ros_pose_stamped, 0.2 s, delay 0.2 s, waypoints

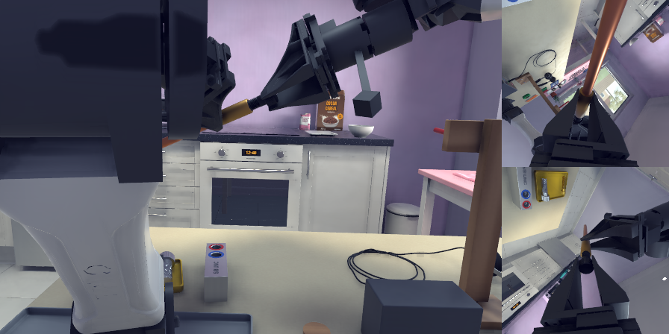R 293 171 293, 25 89 -39, -64 46 62, 23. L 319 255 260, 64 -66 -40, 65 17 74, 21. Camera -198 197 288, 98 0 -19, 1 -100 3
right_pose: {position: {x: 0.2934, y: 0.1711, z: 0.2930}, orientation: {x: -0.229, y: 0.801, z: 0.469, w: 0.293}}
right_gripper: {position: 0.0229}
left_pose: {position: {x: 0.3193, y: 0.2555, z: 0.2600}, orientation: {x: 0.643, y: 0.536, z: 0.039, w: 0.546}}
left_gripper: {position: 0.0213}

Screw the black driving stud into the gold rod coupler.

right_pose: {position: {x: 0.2934, y: 0.1750, z: 0.2950}, orientation: {x: 0.139, y: 0.821, z: 0.550, w: 0.062}}
right_gripper: {position: 0.0130}
left_pose: {position: {x: 0.3213, y: 0.2574, z: 0.2600}, orientation: {x: 0.645, y: 0.537, z: 0.047, w: 0.541}}
left_gripper: {position: 0.0114}
